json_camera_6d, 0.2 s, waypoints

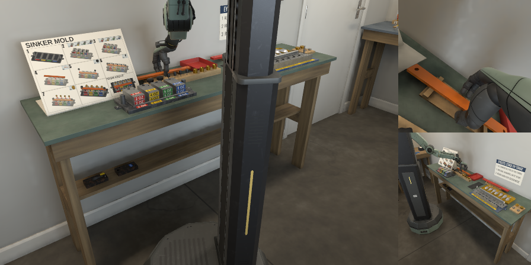R -190 -317 1630, -1 86 51, -57 -42 70, 46, tips 19 24 148, 31 88 150, 8 88 150, -13 48 79. Base. Camera 1420, -1 -87 -49
{"arm": {"position": [-0.190, -0.317, 1.630], "rotation": [-0.819, 0.283, -0.500, -0.574, -0.419, 0.703], "gripper": 0.046, "thumb": [0.019, 0.024, 0.148], "index": [0.031, 0.088, 0.150], "middle": [0.008, 0.088, 0.150], "ring": [-0.013, 0.048, 0.079]}, "base": [0.000, 0.000, 0.000]}

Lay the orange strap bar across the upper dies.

{"arm": {"position": [-0.190, -0.314, 1.631], "rotation": [-0.819, 0.284, -0.499, -0.573, -0.421, 0.703], "gripper": 0.046, "thumb": [0.019, 0.024, 0.148], "index": [0.031, 0.089, 0.150], "middle": [0.008, 0.089, 0.150], "ring": [-0.014, 0.048, 0.080]}, "base": [0.000, 0.000, 0.000]}
